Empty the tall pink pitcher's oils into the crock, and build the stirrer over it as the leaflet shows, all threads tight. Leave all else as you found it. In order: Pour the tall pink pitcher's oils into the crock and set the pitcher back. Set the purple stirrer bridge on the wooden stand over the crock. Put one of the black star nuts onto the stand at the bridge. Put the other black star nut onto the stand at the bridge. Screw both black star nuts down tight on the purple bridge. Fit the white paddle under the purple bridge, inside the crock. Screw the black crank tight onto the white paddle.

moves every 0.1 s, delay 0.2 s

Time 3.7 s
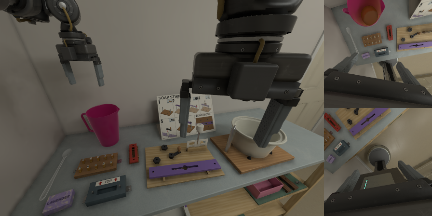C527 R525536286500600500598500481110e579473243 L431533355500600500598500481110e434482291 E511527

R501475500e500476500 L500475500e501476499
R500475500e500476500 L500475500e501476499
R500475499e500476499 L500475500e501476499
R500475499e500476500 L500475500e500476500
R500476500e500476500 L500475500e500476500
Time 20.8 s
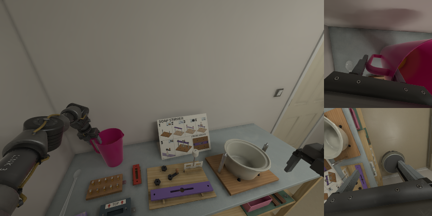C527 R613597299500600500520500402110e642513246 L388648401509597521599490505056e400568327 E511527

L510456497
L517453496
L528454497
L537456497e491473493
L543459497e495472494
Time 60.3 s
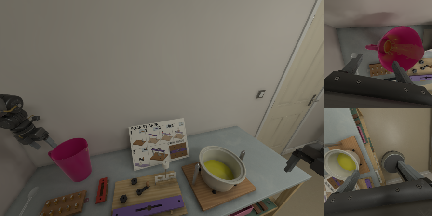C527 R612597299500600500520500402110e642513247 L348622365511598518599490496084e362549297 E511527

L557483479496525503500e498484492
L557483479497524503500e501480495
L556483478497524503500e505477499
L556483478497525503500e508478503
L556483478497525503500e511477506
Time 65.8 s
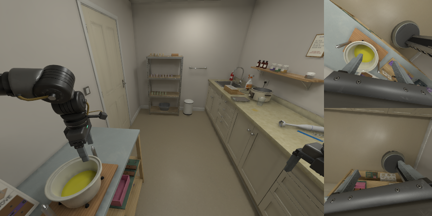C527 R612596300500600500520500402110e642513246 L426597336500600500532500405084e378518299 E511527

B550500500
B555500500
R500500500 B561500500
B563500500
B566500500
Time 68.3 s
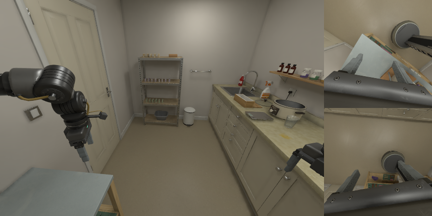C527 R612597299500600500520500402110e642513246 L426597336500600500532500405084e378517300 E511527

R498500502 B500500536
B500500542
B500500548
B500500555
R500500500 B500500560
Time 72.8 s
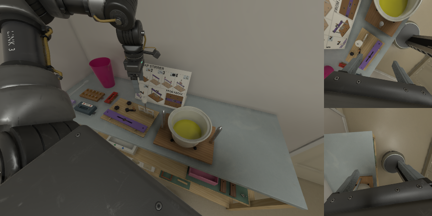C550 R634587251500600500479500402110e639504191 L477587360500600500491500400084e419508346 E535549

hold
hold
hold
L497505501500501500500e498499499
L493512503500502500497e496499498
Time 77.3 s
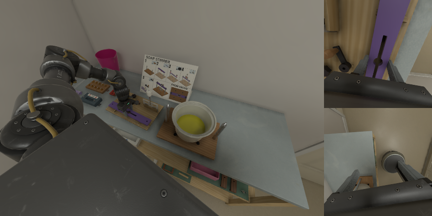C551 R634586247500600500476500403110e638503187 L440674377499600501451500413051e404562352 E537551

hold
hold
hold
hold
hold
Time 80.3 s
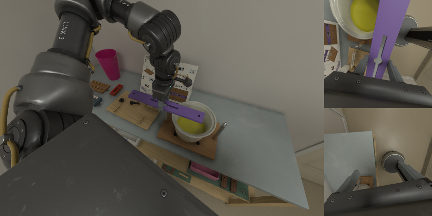C551 R634586247500600500476500403110e637503187 L505602332500600501459501409051e450513357 E537551

L534484476e535486486
L522489485e522491490
L512493492
L504497497
hold
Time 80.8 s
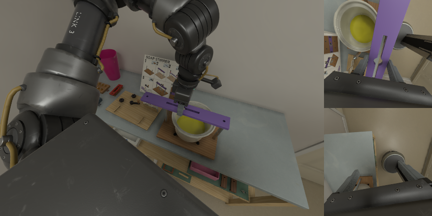C551 R634586247500600500476500403110e637503187 L521594321499600500460500408051e470504350 E537551

hold
L500499500
hold
hold
L504504504
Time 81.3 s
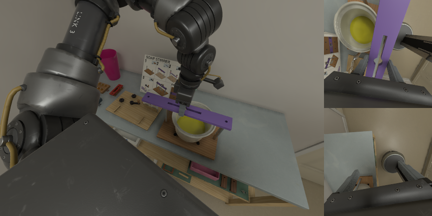C551 R634586247500600500476500403110e638503187 L522593321500600500460500408051e472503349 E537551

L509511509500499500500
L518521518
L526530524
L531536530
L533539532501500500500e528528503
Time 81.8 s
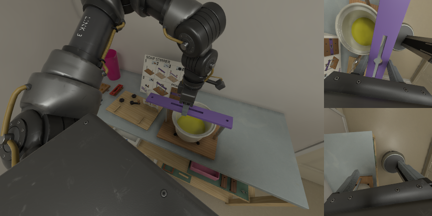C551 R634586247500600500476500403110e638503187 L528599326500600500461500408051e475507351 E537551

L533539532
L532538530
L524535523501499500500
L516531515
L507523507
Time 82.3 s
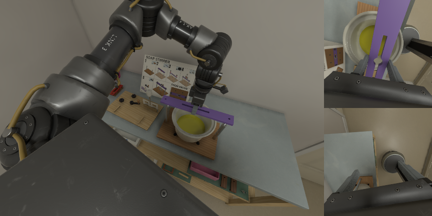C551 R634586247500600500476500403110e638503187 L543618341499600500461499408051e488522353 E537551

L502517502
L500512499
L500509499
L500509500
L500510500
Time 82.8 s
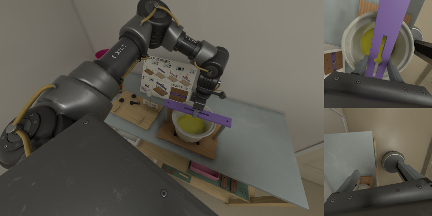C551 R634586247500600500476500403110e638503187 L546629343499600501461500408051e493531353 E537551

L500510500
L500508500e501502500
hold
hold
hold
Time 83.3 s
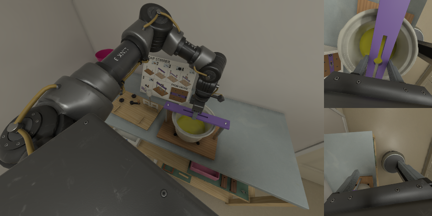C551 R634586247500600500476500403110e638503187 L546633343499600500461500408051e494534353 E537551

hold
L500501500500500500517
hold
hold
hold
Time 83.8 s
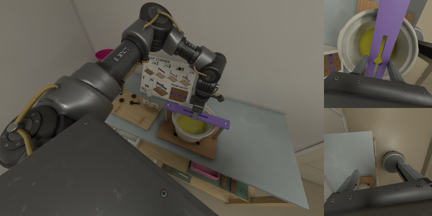C551 R634586247500600500476500403110e638503187 L546633343499600501461500408061e494533353 E537551

hold
hold
L499487499
L497475500
L486469504500496500500
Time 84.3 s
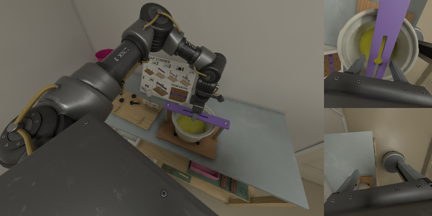C551 R634586247500600500476500403110e638503187 L546633343499600501461500408068e494534353 E537551

L471473508500492500497
L456481512500489500500
L446490515500487500500e448490515
L441496516499485500500e444494513
L440496516499484500500
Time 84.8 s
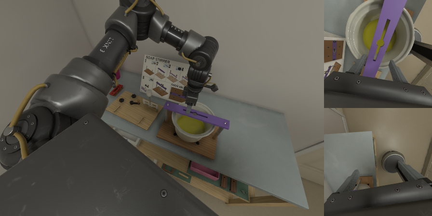C551 R634586247500600500476500403110e637503187 L533621347499600501472501404065e482526357 E537551

L441496516500485501500
L442495516500485501500
L443497516500485500500
L443500518500484500497e440504497
L444504520500485500500
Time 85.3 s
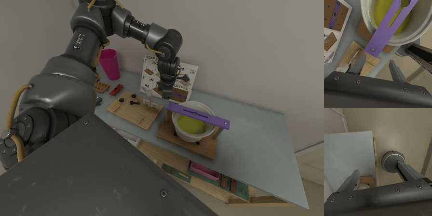C551 R634586247500600500476500403110e637503187 L504619355499600500498500400065e453525361 E537551

L446507521500485500500
L449510523500485501500
L451513525500484501500
L454517526500484500500e461515489
L454522528500485500497
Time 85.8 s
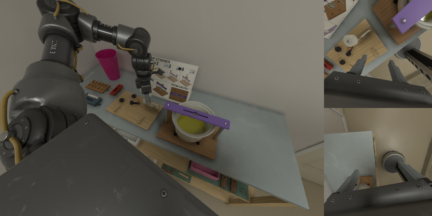C551 R634586247500600500476500403110e638503187 L477622365500600500524500403062e424530358 E537551

L457525530500485500500
L458528531501485500500
L459530532501485501500e482524494
L460531533501485500500e486524495
L460532533500485500500e491524497
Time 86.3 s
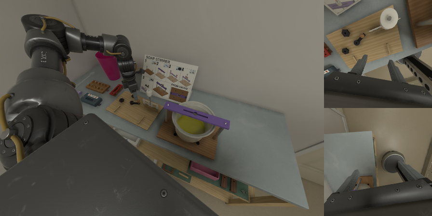C551 R634586247500600500476500403110e638503187 L455634379500600500549500413059e408539353 E537551

L460531533500485500500e495522499
L461531532501485500500e500518501
L461531533501484500497
L461531533501485500500
L463530532501486500500
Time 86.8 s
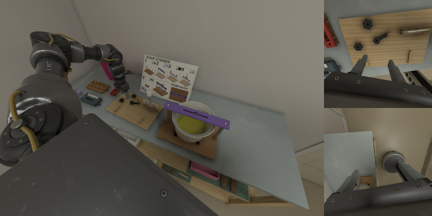C551 R634586247500600500476500403110e638503187 L435650395500600499570499429059e404550352 E537551

L471524525501490500500
L482516517501495500500
L492507509
hold
hold
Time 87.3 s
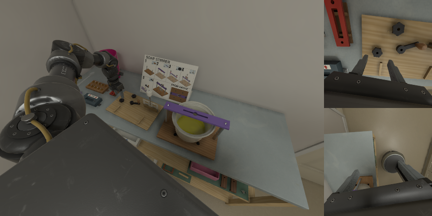C551 R634587247500600500476500403110e638503187 L420662407500600500581500442056e411559355 E537551

L501500499
hold
L500502500500503500500
L501505500500508500500
L501511500500518500500
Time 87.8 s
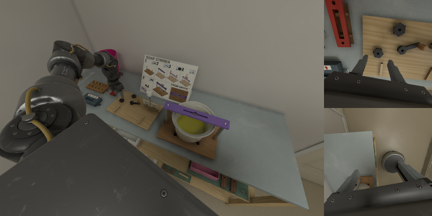C551 R634587247500600500476500403110e638503187 L420662408500600500581500442056e411559356 E537551

L502517500500530500500e507513502
L502522500500532500500e509516502
L501524500500525500500e510517502
L500522500500515500500
L500518500
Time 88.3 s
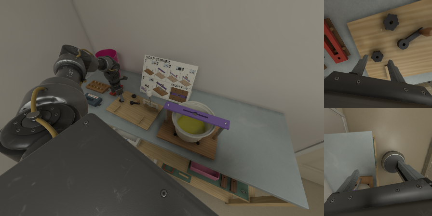C551 R634586247500600500476500403110e638503187 L420669408500600500553500415056e414563356 E537551

L500512500500502500469
hold
hold
hold
hold
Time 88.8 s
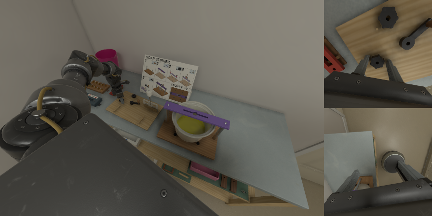C551 R634586247500600500476500403110e638503187 L420676408500600500545499410042e418569357 E537551

hold
hold
hold
L500488500
L501474498
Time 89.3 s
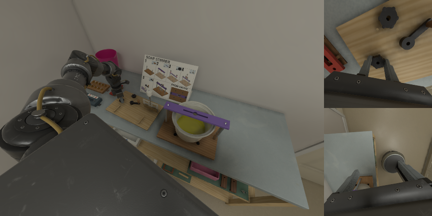C551 R634586247500600500476500403110e638503187 L420676408500600500545500411034e418569357 E537551

L507462492
L515457484500502500500
L524457475500503500500
L530459469500504500500
L533461467499504500500
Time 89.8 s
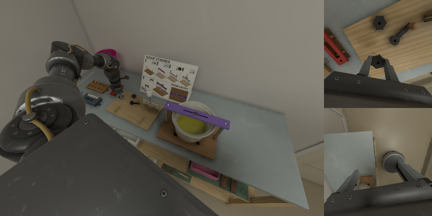C551 R634586247500600500476500403110e638503187 L423663405500600500544500410034e410559355 E537551

Re500500499 L534462466499504500500e487482492
L533463466499504500500
L533463466499504500500
L534463466499504500500
L534464467499504500500e505484502
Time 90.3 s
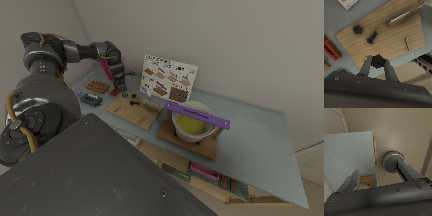C551 R634586247500600500476500403110e638503187 L440642388500600501537501407034e400550349 E537551

L536467467499504500500e513480506
L539470468499503500500e519476509
L541474469499503500500e525474511
L543478471499504500500e532477513
L546482472499504500500e538472513
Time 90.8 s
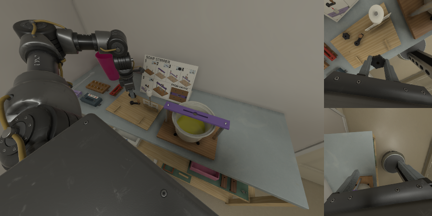C551 R634586247500600500476500403110e638503187 L458625372500600501531501405034e403542351 E537551

L548485473499504500500e544474514
L550488474499504500500e548477513
L552492476499504500500
L553496477499504500500
L556498478500504500500
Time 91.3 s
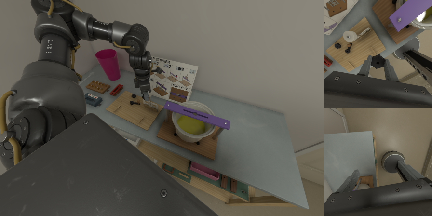C551 R634586247500600500476500403110e638503187 L479617360500600501525501403034e422529357 E537551

L557500478500504499500
L557500478500504499500e561493501
L556500479499504499500e560494497
L556500480500504500500e560496494
L556502481500504500500e558501492
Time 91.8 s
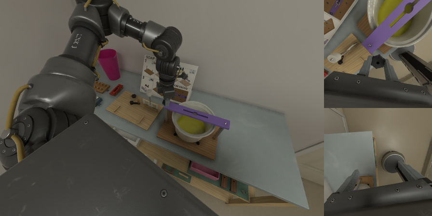C551 R634586247500600500476500403110e638503187 L509616348500600500518500402034e451524361 E537551

L556503481500504499500e557502488
L557503482500504499500e557502484
L557504483500504499500
L557505485500504500500
L557506486500504500500
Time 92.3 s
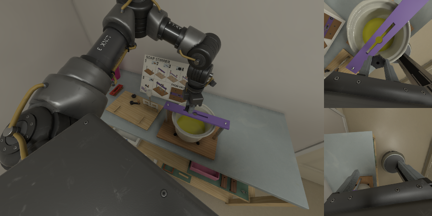C551 R634586247500600500476500403110e638503187 L535617340500600500512500401034e481524356 E537551

L558507486500504499500
L558507487501503499500e550508468
L558507487501503499500e550508463
L557507488501504499500
L551506489500504499500
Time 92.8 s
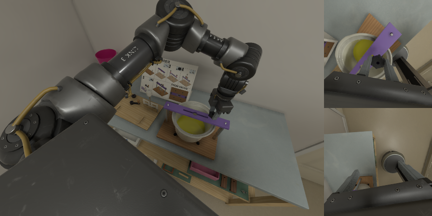C551 R634586247500600500476500403110e638503187 L566621332499600500505500400034e507528343 E537551

L543505491
L528504495
L515502498501501500500
L505501500
hold
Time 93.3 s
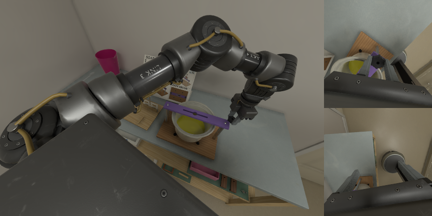C551 R634586247500600500476500403110e637503187 L586623328500600499501499400034e527535325 E537551

hold
hold
hold
L495501500
L489503501
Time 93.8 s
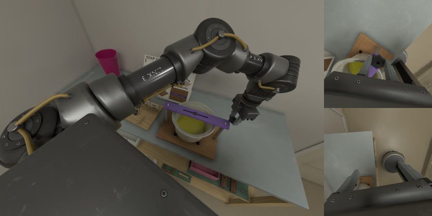C551 R634586247500600500476500403110e638503187 L588624327500600500500500400034e529535323 E537551

L485504501
L485506501
L490506500
L495507500
L499506500
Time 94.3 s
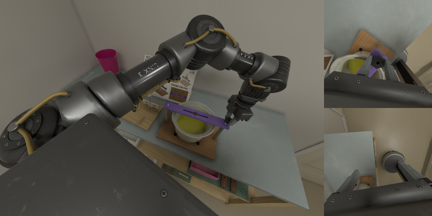C551 R634586247500600500476500403110e638503187 L583626328500600500500500400034e525535328 E537551

L500505500
hold
hold
hold
hold
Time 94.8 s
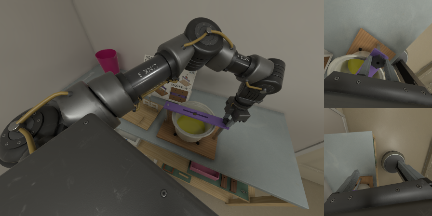C551 R634586247500600500476500403110e637503187 L582628328500600500500500400034e524537330 E537551

L500501500500522500500
L500501500500545500500
L500501500500559500500
L500501501500560500500
L500501501500560500500e500492497
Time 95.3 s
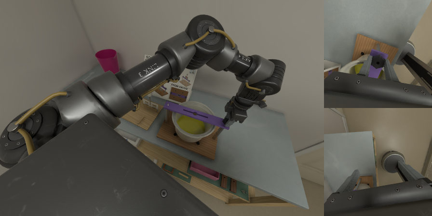C551 R634586247500600500476500403110e638503187 L582628328500600500462500407034e525535329 E537551

L500501501500556500500e499498500
L500500501500538500500
hold
hold
hold
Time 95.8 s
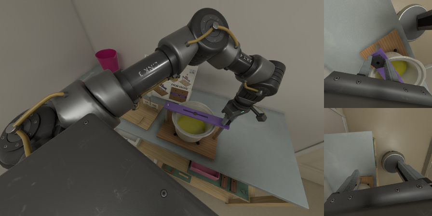C551 R634586247500600500476500403110e638503187 L582628327500600500406500467034e525532327 E537551

L501500502500500500522
hold
hold
L500501501
hold
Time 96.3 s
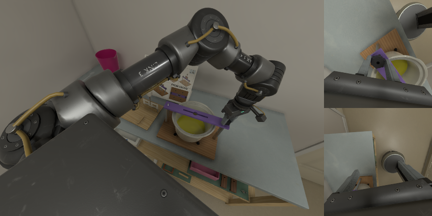C551 R634586247500600500476500403110e638503187 L582628328500600500405500468046e525532327 E537551

hold
hold
L500499500
hold
hold
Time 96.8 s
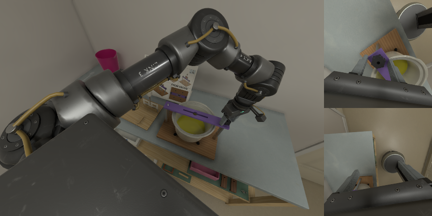C551 R634586247500600500476500403110e638503187 L582628328500600500405500468056e525532327 E537551

hold
hold
L499487499
L497475501500499500500
L488470508500494500500
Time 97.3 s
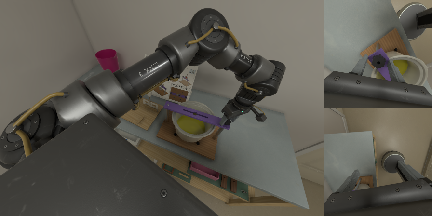C551 R634586247500600500476500403110e637503187 L582628328500600500405500468056e525532327 E537551

L475476516500489500500
L462485525500484500500
L453494531499481500500
L449500534499480500500
L449501535500479500500e453497534
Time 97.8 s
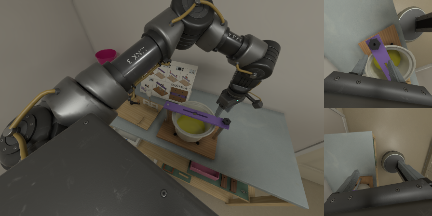C551 R634586247500600500476500403110e637503187 L571617335500600500412500452056e515523335 E537551

L449501533500479500500e453496529
L449499533500478500500
L449500532500479501500
L449500533500479501500
L449501534500479500500
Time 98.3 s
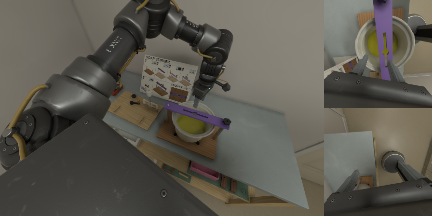C551 R634586247500600500476500403110e637503187 L546617352501600500435500424056e491522351 E537551

L449500535500478500500
L449500534500479500500e454500510
L449500533500479501500
L450500532500479501500
L450500532500479500500
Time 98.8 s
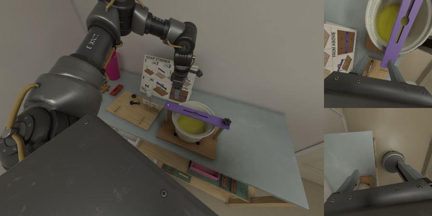C551 R634586247500600500476500403110e638503187 L521617368500600500467500406056e467524359 E537551

L449500534500479500500
L449500534500479500500
L449500534500479500500e464504498
L449500533500478500500e467503497
L450502532500478501500
